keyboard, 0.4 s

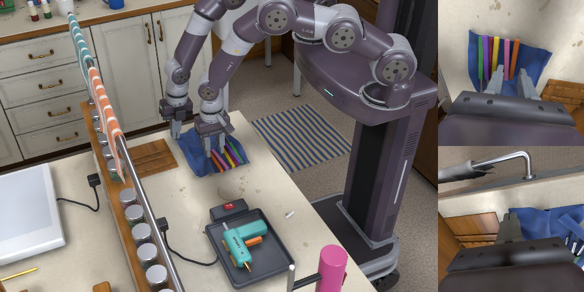R -183 959 1210, -13 99 -5, 92 14 37, 2. L -57 937 1099, 0 100 -1, -93 0 -37, 33. Base. Camera 1780, -3 64 77, 100 4 0

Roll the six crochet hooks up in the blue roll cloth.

R> z2 L> d1 f9 w1
